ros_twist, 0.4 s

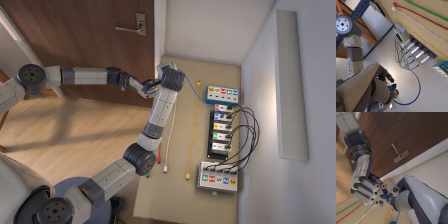R 712 -219 1046, 15 -9 -98, 64 77 3, 0, tips 16 41 124, 17 54 125, 7 45 64, -10 43 56, -22 42 52. L 699 -210 1019, 73 -67 11, 67 74 1, 11, tips 15 -29 124, 15 -66 126, 7 -43 73, -10 -40 63, -22 -40 58. Base. Camera 207 -480 2000, 37 17 -91, 50 -86 4

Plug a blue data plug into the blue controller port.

right_twist: {linear: {x: 0.008, y: -0.008, z: 0.006}, angular: {x: -0.01, y: -0.01, z: -0.01}}
right_gripper: {position: 0.000}
right_thumb: {thumb_x: 0.000, thumb_y: 0.000, thumb_z: 0.000}
right_index: {index_x: 0.000, index_y: 0.000, index_z: 0.000}
right_middle: {middle_x: 0.000, middle_y: 0.000, middle_z: 0.000}
right_ring: {ring_x: 0.000, ring_y: 0.000, ring_z: 0.000}
right_little: {little_x: 0.000, little_y: 0.000, little_z: 0.000}
left_twist: {linear: {x: -0.003, y: 0.003, z: 0.000}, angular: {x: 0.00, y: 0.00, z: 0.00}}
left_gripper: {position: 0.010}
left_thumb: {thumb_x: 0.000, thumb_y: 0.000, thumb_z: 0.000}
left_index: {index_x: 0.000, index_y: 0.000, index_z: 0.000}
left_middle: {middle_x: -0.002, middle_y: 0.000, middle_z: 0.003}
left_ring: {ring_x: 0.000, ring_y: 0.000, ring_z: 0.007}
left_little: {little_x: -0.001, little_y: 0.000, little_z: 0.002}
cmd_vel: {linear: {x: 0.000, y: 0.000}, angular: {z: 0.000}}
